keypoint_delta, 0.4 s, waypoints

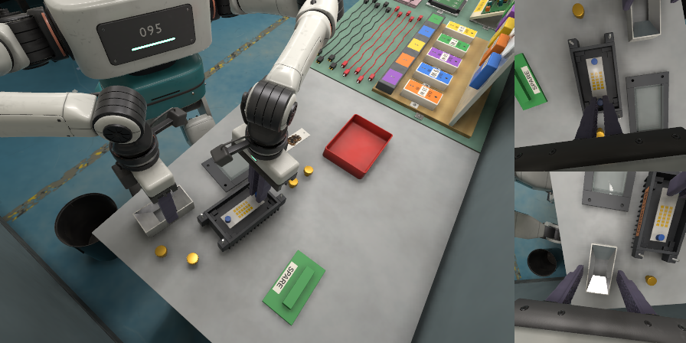R -163 557 278, 0 100 0, 65 0 -76, 72. L 41 554 307, 0 100 0, -65 0 76, 12. Base. Camera 613, 6 84 55, 100 -7 0

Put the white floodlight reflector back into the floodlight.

R501521500513500485487500515 L500511501508500490492500508 B500500500
